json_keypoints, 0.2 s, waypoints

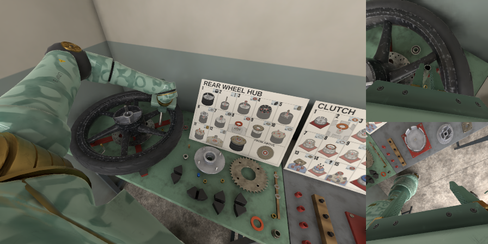R 314 -476 381, 1 0 -100, 0 -100 0, 110. L 533 460 104, 28 47 -84, 60 -77 -23, 16. Base. Head 35 45. Camera 135 47 570, 58 41 -71, 57 -82 0
{"right": {"points": [312.4, -476.7, 500.8, 313.7, -411.2, 381.1, 313.6, -541.2, 380.6]}, "left": {"points": [500.3, 404.0, 204.7, 544.1, 446.1, 99.6, 522.5, 473.8, 108.0]}, "base": [0.0, 0.0, 0.000], "head": [0.610, 0.785]}

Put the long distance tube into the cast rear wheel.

{"right": {"points": [312.3, -476.8, 500.8, 313.6, -411.3, 381.1, 313.5, -541.3, 380.6]}, "left": {"points": [499.6, 406.2, 206.2, 541.9, 450.4, 102.1, 525.6, 472.4, 108.6]}, "base": [0.0, -0.1, 0.000], "head": [0.607, 0.786]}
